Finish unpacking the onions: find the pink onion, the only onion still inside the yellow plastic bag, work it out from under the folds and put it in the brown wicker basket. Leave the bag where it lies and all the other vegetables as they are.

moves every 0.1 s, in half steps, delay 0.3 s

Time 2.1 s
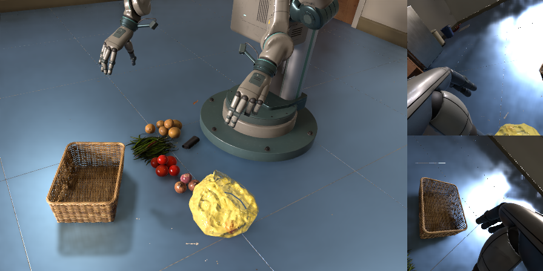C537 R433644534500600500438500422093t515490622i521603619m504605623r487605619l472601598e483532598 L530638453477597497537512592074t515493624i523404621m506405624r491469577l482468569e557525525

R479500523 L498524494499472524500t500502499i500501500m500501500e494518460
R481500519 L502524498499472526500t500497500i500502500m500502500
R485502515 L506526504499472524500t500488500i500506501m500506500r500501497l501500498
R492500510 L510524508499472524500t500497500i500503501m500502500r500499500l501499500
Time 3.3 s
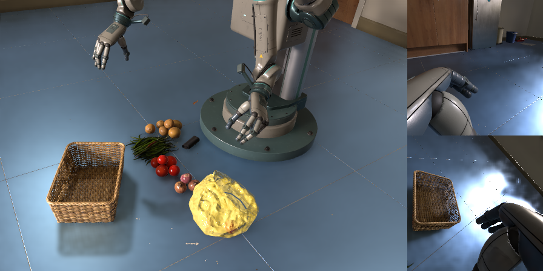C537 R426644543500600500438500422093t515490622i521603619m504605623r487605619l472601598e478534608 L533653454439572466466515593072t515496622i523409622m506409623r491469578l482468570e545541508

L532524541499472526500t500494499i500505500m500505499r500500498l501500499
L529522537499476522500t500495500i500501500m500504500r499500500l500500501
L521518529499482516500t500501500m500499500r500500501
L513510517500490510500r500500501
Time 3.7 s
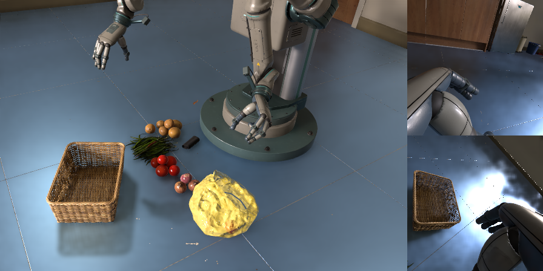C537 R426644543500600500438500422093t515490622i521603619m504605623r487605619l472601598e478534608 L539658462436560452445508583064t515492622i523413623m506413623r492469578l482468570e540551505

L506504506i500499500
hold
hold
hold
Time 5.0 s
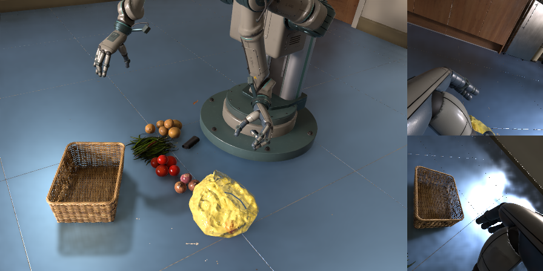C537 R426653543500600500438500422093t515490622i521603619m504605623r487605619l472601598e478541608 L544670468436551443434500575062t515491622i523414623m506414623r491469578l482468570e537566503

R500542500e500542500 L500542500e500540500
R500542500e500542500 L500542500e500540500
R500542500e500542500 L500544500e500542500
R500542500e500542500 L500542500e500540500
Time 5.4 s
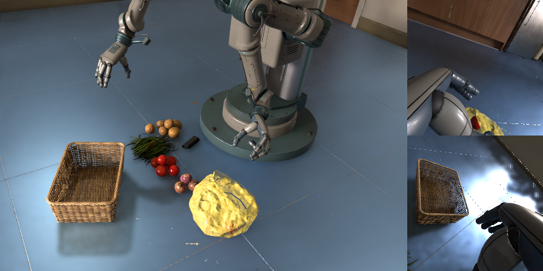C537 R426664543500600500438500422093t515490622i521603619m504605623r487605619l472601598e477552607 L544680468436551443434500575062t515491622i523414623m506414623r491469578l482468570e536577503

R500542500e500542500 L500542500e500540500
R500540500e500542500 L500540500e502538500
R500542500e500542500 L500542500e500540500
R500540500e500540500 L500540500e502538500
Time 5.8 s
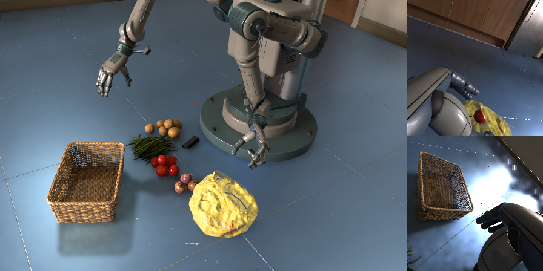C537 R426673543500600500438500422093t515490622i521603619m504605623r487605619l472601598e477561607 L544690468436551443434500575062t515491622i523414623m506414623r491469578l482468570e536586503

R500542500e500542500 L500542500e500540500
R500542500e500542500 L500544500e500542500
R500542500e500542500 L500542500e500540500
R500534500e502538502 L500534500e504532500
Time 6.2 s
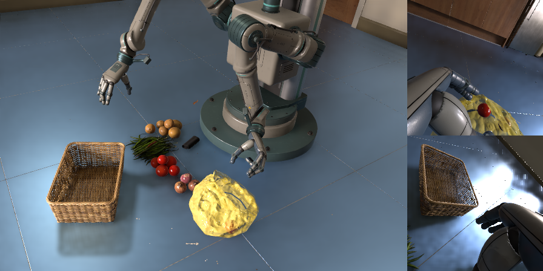C537 R426682543500600500438500422093t515490622i521603619m504605623r487605619l472601598e477570607 L544699468436551443434500575062t515491622i523414623m506414623r491469578l482468570e536595503

R500524500e506532506 L500524500e506520502
R500514500 L500514500e504512500
Le500504500
hold
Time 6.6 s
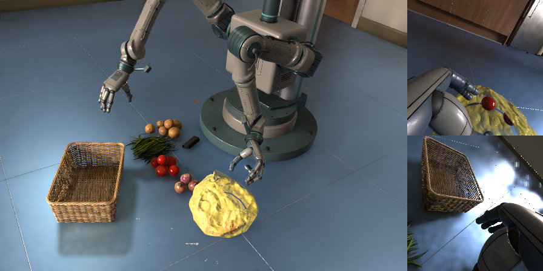C537 R426691543500600500438500422093t515490622i521603619m504605623r487605619l472601598e477579607 L544707468436551443434500575062t515491622i523414623m506414623r491469578l482468570e537604503

R500502500
hold
hold
L486506493504494496500
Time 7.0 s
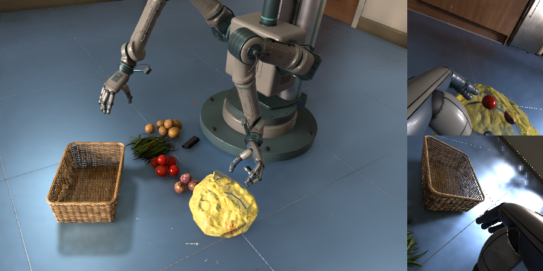C537 R426692543500600500438500422093t515490622i521603619m504605623r487605619l472601598e478581608 L544708468436551443434500575062t515491622i523414623m506414623r491469578l482468570e537606503

L469512485506488490500t500498500i500502500m500502500
L453518476507482482500t500492499i500501500m500503500r500500499l501500500
L445524470509478480500t500499500i500501500m500502500l500499500
L451530462506488488500t500492499i500502500m500504500r500500498l501500499
L464534455502502496500t500503500i501500500m500499500r499500500l500499501
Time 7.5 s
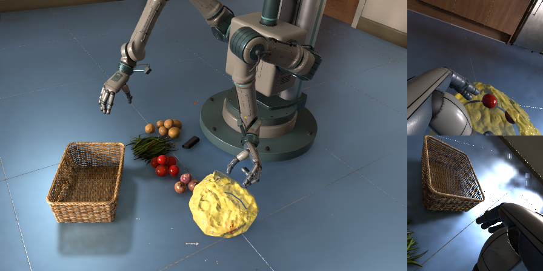C537 R426692543500600500438500422093t515490622i521603619m504605623r487605619l472601598e478581608 L541710467440555441430501572062t515491622i523415623m506414623r491469578l482468570e539604501

L472534451498508502500m500499500r500500501
L476534451496510504500
L476534455496512504500
L476534459494512504500r500500499
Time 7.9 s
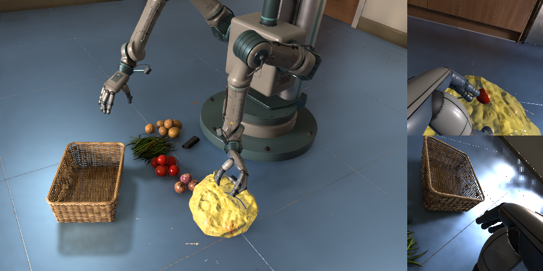C537 R426692543500600500438500422093t515490622i521603619m504605623r487605619l472601598e478581608 L531716459451562439425505566053t515485622i524417623m506417623r491469578l482468570e541606497

L476532461494510506500
L476528461496510506500i499500500
L479518463496508504500
L483510465498506502500t500502500i500498500m500497500
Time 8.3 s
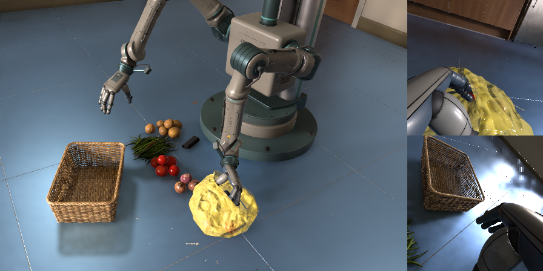C537 R426692543500600500438500422093t515490622i521603619m504605623r487605619l472601598e478581608 L525723449444558441430506571059t515489622i524416623m506416623r491469579l481467571e539615494

L483504471498504502500
L485502475t500504500i500496499m500496500
L487502477500502502500m500497500
L489500478500502502500t500504500i500497499m500497500
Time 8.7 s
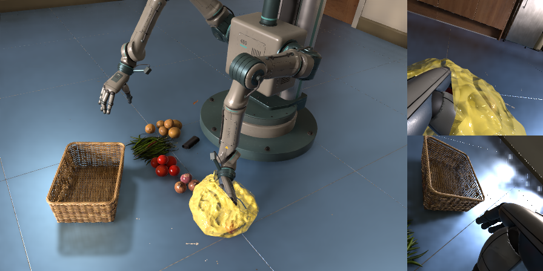C537 R426692543500600500438500422093t515490622i521603619m504605623r487605619l472601598e478581608 L520728441439555443435506575060t515490622i524415623m506415623r491469578l481467571e540621492

L491500484i500498500
L492500488
hold
hold
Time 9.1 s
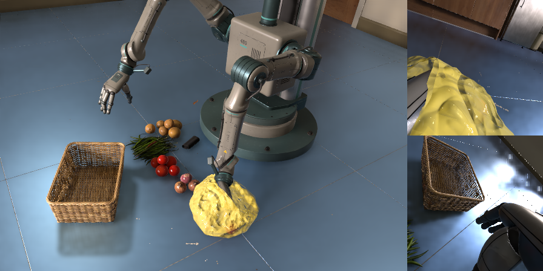C537 R426692543500600500438500422093t515490622i521603619m504605623r487605619l472601598e478581608 L517728435437554443436506576068t515494622i524411622m506411623r491469578l481467571e541623490

hold
hold
hold
hold
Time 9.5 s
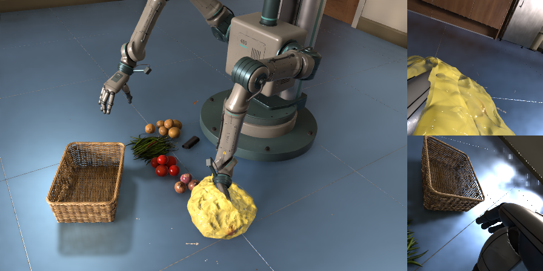C537 R426692543500600500438500422093t515490622i521603619m504605623r487605619l472601598e478581608 L516728434437553443436506576070t515495622i524410623m506410623r491469578l481467571e541623490

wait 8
Lt500497500i500505500m500504500
Lt500496500i500507500m500505500
Lt500496500i500506500m500505500
Lt500497500i500507500m500505500
Lt500497500i500507500m500505500
Lt500497500i500506500m500505500
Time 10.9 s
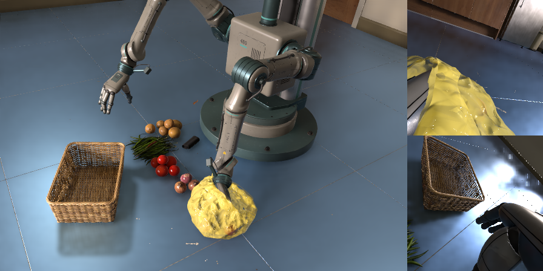C537 R426692543500600500438500422093t515490622i521603619m504605623r487605619l472601598e478581608 L516728434437554443436506576064t515493622i524414623m506413623r491469578l481467571e541623490

Lt500497500i500505500m500505500
Lt500496500i500505500m500505500
Lt500496500i500504500m500505500
Lt500496500i500504500m500505500
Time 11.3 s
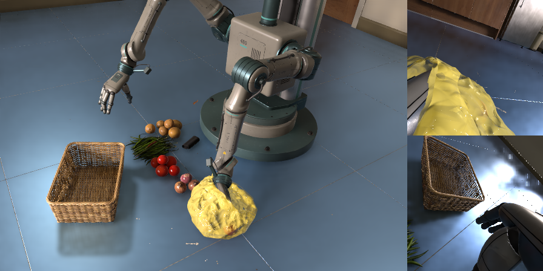C537 R426692543500600500438500422093t515490622i521603619m504605623r487605619l472601598e478581608 L516728434437554443436506576053t515489622i524422623m506419623r491469578l481467571e541623490

Lt500496500i500504500m500505500
Lt500496500i500504500m500505500
Lt500496500i500504500m500505500
Lt499500500i500504500m501500500
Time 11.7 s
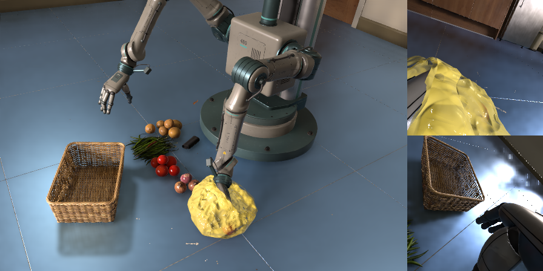C537 R426692543500600500438500422093t515490622i521603619m504605623r487605619l472601598e478581608 L516728434437554443436506576043t515484622i524428623m506425623r491469578l481467571e541623490

Li500504500m500499500
Li500504500
Lt500494499i500500499m500503499l501500500
Lt501491499i500501500m500505499r500501496l501501497
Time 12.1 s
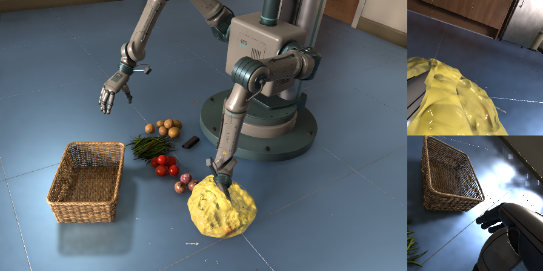C537 R426692543500600500438500422093t515490622i521603619m504605623r487605619l472601598e478581608 L516728434437554443436506576037t515483622i524433623m506428623r491469578l481467571e541623490

Lm500504499l501501496
Li499503500m500505499r500501496l501501496
Lt500492499i499504499r500501496l502501496
Lt500491498m500506498r500501496l502500496
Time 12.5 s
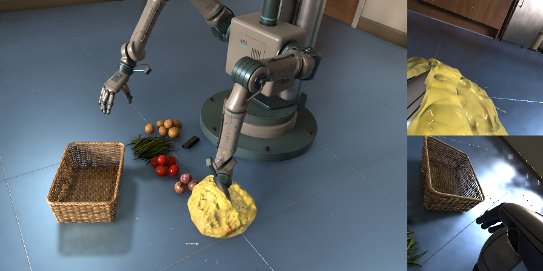C537 R426692543500600500438500422093t515490622i521603619m504605623r487605619l472601598e478581608 L516728434437554443436506576036t515482622i524433623m506428623r491469578l482468570e541623490

Lr500501496l501500496
Lt500489498i500505499m500507499r500501496l501500496
Lr500501496l501500496
Lr500501496
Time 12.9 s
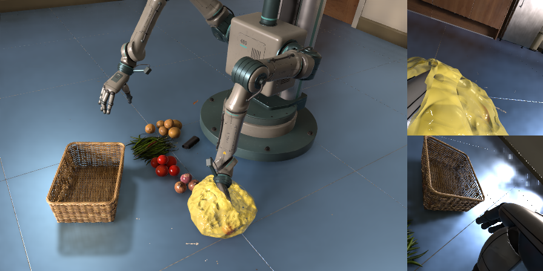C537 R426692543500600500438500422093t515490622i521603619m504605623r487605619l472601598e478581608 L516728434437554443436506576035t516481622i524434623m507428623r492470573l483469564e541623490

Lr500501496l500500498
L504500506
L509498514e489496514
L517494527r500499498e487492518
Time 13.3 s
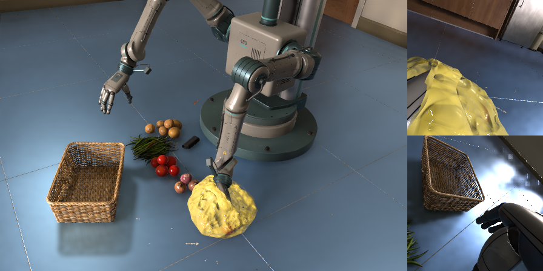C537 R426692543500600500438500422093t515490622i521603619m504605623r487605619l472601598e478581608 L516728434437554443436506576035t516481622i524435623m507428624r492471568l484469559e541623490

L523490537e491488514
L526482541502496498500
L528476545504490494500r500500497
L528470547506484492500t501488497i499505499m499508497
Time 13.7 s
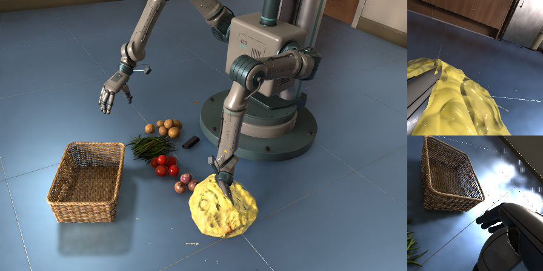C537 R426692543500600500438500422093t515490622i521603619m504605623r487605619l472601598e478582608 L518728437437554444436506577034t515481622i524435623m507428624r492472566l483469558e540622492

L530464549508484492500t501486497l501500500
L530460553506488494500t501485497i499506499m500509497
L530458557
L526452551498506496500
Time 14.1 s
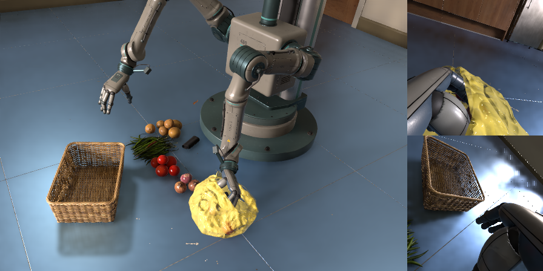C537 R426692543500600500438500422093t515490622i521603619m504605623r487605619l472601598e478582608 L525723447443558441431506572034t515481622i524435623m506428624r492471565l483469557e540615494

L520442539498516492500
L513436523499524486500
L502434506497528482500
L485440481497528482500
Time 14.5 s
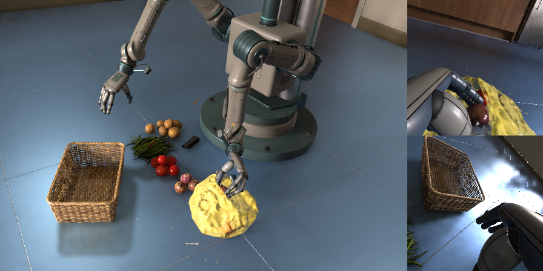C537 R426692543500600500438500422093t515490622i521603619m504605623r487605619l472601598e478582608 L531713458447561441429507570033t515480622i524436623m507428623r492471564l483469557e541604499

L468446459497530482500
L450458450497530482500
L436470455497530482500e513474517
L425476471497530482500
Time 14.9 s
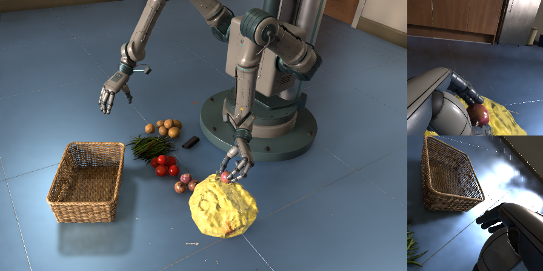C537 R426692543500600500438500422093t515490622i521603619m504605623r487605619l472601598e478582608 L531700460444567450445515582033t515480622i524436623m507428623r492471564l483469557e546589506

L418482493497528482500
L412486510497528482500
L401488524497530482500
L397490532497528482500e494500512
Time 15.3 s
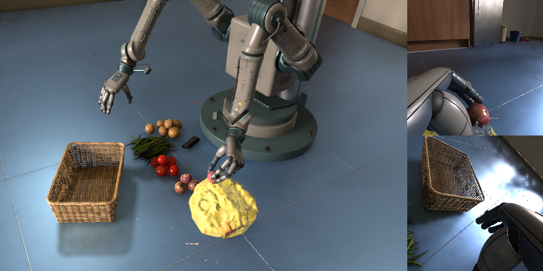C537 R426692543500600500438500422093t515490622i521603619m504605623r487605619l472601598e478581608 L518693451444574462468523592033t515480622i524436623m507428623r492471564l483469557e550583509

L397492534497528482500e496504504
L401492534499530482500e494506502
L399492534499530482500e492508496
L397492534497530482500e490514492
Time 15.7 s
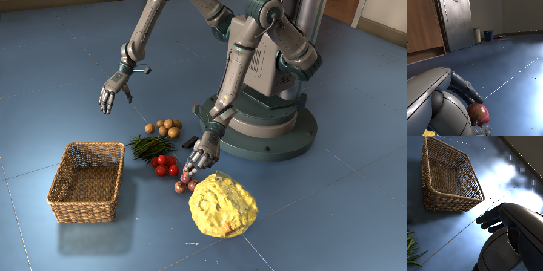C537 R426692543500600500438500422093t515490622i521603619m504605623r487605619l472601598e478581608 L497691456448580472492529596033t515480622i524436623m507428623r492471564l483469557e548582513

L399492534497530482500e488518490
L401490534497530484500e486520491
L401490534499530484500e482526489
L397492534499530482500e476534491
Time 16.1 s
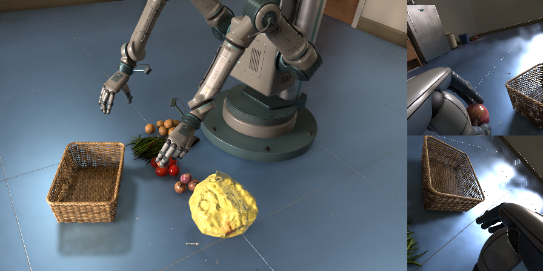C537 R426692543500600500438500422093t515490622i521603619m504605623r487605619l472601598e478581608 L475690464455587481517530594033t515480622i524436623m507428623r492471564l483469557e546585513

L399492532497528482500e474540491
L396492536497530482500e472548487
L398492536497530482500e473560479
L397490534497530484500
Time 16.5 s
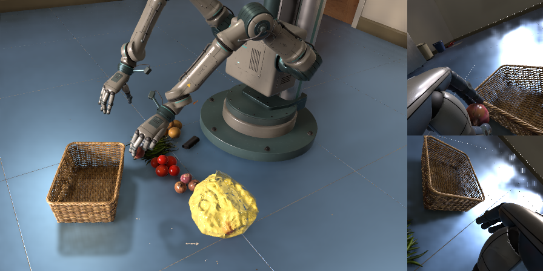C537 R426692543500600500438500422093t515490622i521603619m504605623r487605619l472601598e478581608 L453688472463592489541527587033t515480622i524436623m507428623r492471564l483469557e542590512

L397492532497530484500
L415494527499524486500
L437498520498518490500
L466500511498510494500
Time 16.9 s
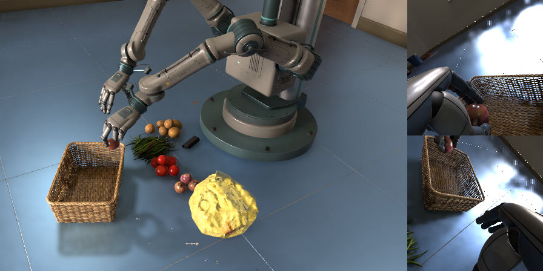C537 R426692543500600500438500422093t515490622i521603619m504605623r487605619l472601598e478581608 L431686480475596493563522575033t515480622i524436623m507428623r492471564l483469557e536604508

hold
hold
L500500500500500502500
hold
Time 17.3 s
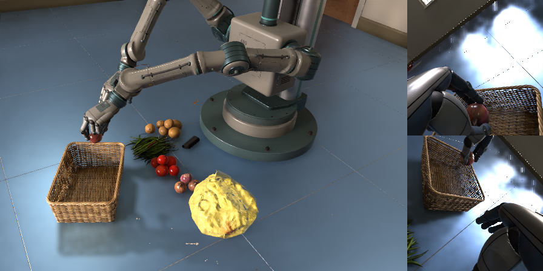C537 R426692543500600500438500422093t515490622i521603619m504605623r487605619l472601598e478581608 L418686485482598495574516565033t515480622i524436623m507428623r492471564l483469557e529621511

hold
hold
R500508500e500508500 L500508500e500508500
R500524500e500524500 L500522500e500524500
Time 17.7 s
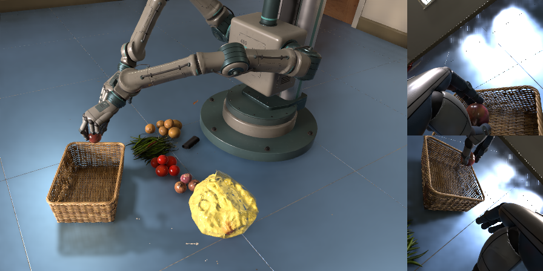C537 R426692543500600500438500422093t515490622i521603619m504605623r487605619l472601598e478581608 L417686485482598495574517565033t515480622i524436623m507428623r492471564l483469557e529621511

R500538500e500538500 L500538500e500538500
R500540500e500540500 L500540500e500540500
R500532500e500534500 L500532500e500534500
R500518500e500520500 L500518500
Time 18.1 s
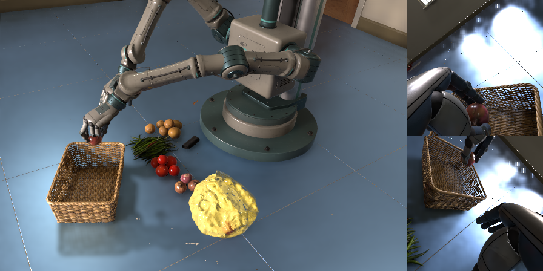C537 R426696543500600500438500422093t515490622i521603619m504605623r487605619l472601598e478584608 L417689485482598495574517565033t515480622i524436623m507428623r492471564l483469557e529623511

hold
hold
hold
R500502500
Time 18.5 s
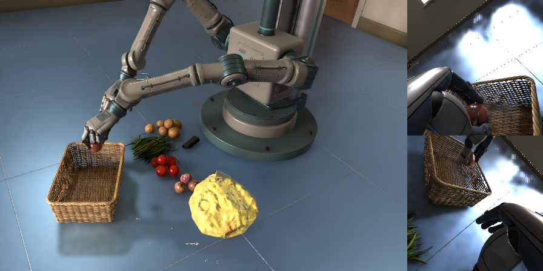C537 R426701543500600500438500422093t515490622i521603619m504605623r487605619l472601598e478591608 L417695485482598495574517565033t515480622i524436623m507428623r492471564l483469557e529630511

L500502500
L502512502
L504526502502500498500
L506546504502500496500
L508564506502500496500
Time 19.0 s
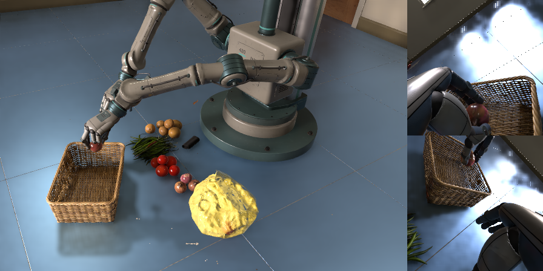C537 R426701543500600500438500422093t515490622i521603619m504605623r487605619l472601598e478591608 L417695484482598495574517565033t515480622i524436623m507428623r492471564l483469557e529630511

L508572506502500496500
L508572504502500496500
L508568506502500496500
L506558506502500496500
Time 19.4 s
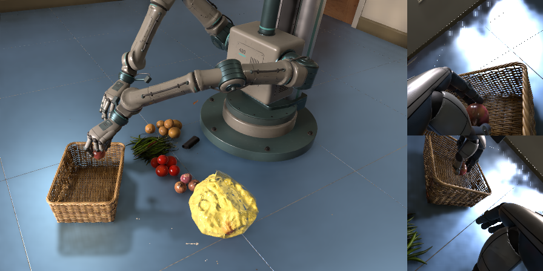C537 R426701543500600500438500422093t515490622i521603619m504605623r487605619l472601598e478591608 L419707486484599497575514565033t515480622i524436623m507428623r492471564l483469557e528635511

L504546504
L504536504
L504526502
L502518502
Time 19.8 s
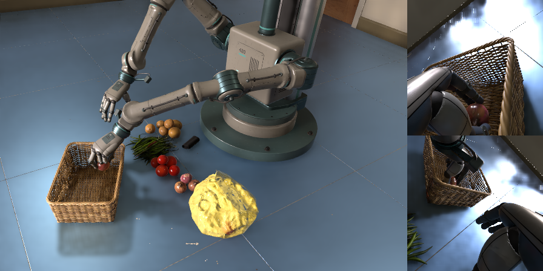C537 R426701543500600500438500422093t515490622i521603619m504605623r487605619l472601598e478591608 L421721487488599499575510565033t515480622i524436623m507428623r492471564l483469557e528645513

L500510502
hold
hold
Lt501487497i499505499m499508498
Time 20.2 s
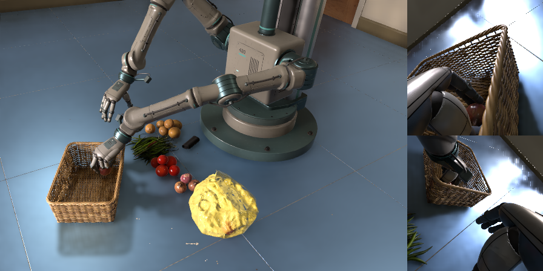C537 R426701543500600500438500422093t515490622i521603619m504605623r487605619l472601598e478591608 L421726488487599499575510565033t515480622i524436623m507428623r492471564l483469557e528650514

Lt500494499i499502499m500504499r500500499
Lt500501500i500499500m500499500r500500501l500500501
Lt500503500i500497500m501497500r499500500l499500500
Lt500504500i500496500m500496500r500500499l501500500
Lt500510499i500483500m500489499r500500503l500500502
